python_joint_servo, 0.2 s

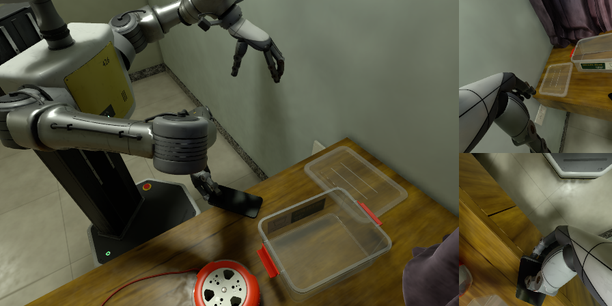R joints 92 23 -104 117 -122 101 149, 480 -125 7, 81 -56 -16, -17 2 -98, 30, tips 15 28 134, 25 75 136, 6 73 135, -11 73 131. L joints 88 59 -57 135 73 -99 92, 552 107 279, 0 0 -100, -100 0 0, 104, tips 9 10 133, 25 -112 135, 6 -113 135, -11 -113 131. Torso joints 577. Camera 696 -578 684, -24 66 -71, 96 26 -8
right.servo_j([1.598, 0.401, -1.819, 2.036, -2.123, 1.762, 2.604])
right.gripper.move(0.030)
right.move_thumb(0.015, 0.028, 0.134)
right.move_index(0.025, 0.075, 0.136)
right.move_middle(0.006, 0.073, 0.135)
right.move_ring(-0.011, 0.073, 0.131)
left.servo_j([1.544, 1.024, -1.002, 2.350, 1.276, -1.721, 1.607])
left.gripper.move(0.104)
left.move_thumb(0.009, 0.010, 0.133)
left.move_index(0.025, -0.112, 0.135)
left.move_middle(0.006, -0.113, 0.135)
left.move_ring(-0.011, -0.113, 0.131)
torso.move(0.577)

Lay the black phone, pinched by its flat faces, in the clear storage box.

right.servo_j([1.599, 0.402, -1.818, 2.036, -2.122, 1.761, 2.604])
right.gripper.move(0.027)
right.move_index(0.025, 0.073, 0.136)
right.move_middle(0.006, 0.072, 0.135)
